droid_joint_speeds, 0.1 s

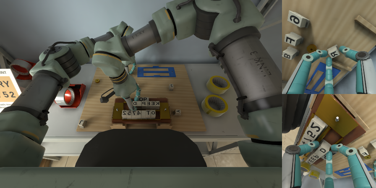R joints 109 -4 -111 103 -100 96 -119, 371 34 990, -2 -26 -97, 99 15 -6, 28, tips 0 -38 145, 12 8 146, -11 7 146. L joints 82 12 -84 61 -134 110 72, 611 77 932, -1 0 -100, 52 86 0, 29, tips 0 40 148, 12 -6 147, -12 -7 147. Torso joints 398. Base. Head 0 54. Camera 101 1 1423, 58 0 -81, 0 -100 0

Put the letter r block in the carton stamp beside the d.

[0.00, 0.00, 0.00, 0.00, 0.00, 0.00, 0.00, 0.83, 0.000, 0.016, 0.008, 0.000, 0.000, 0.000, 0.000, 0.000, 0.000, 0.00, 0.00, 0.00, 0.00, 0.00, 0.00, 0.00, 0.87, 0.000, 0.000, 0.000, 0.000, 0.000, 0.000, 0.000, 0.000, 0.000, 0.000, 0.000, 0.000, 0.00, 0.00, 0.00]
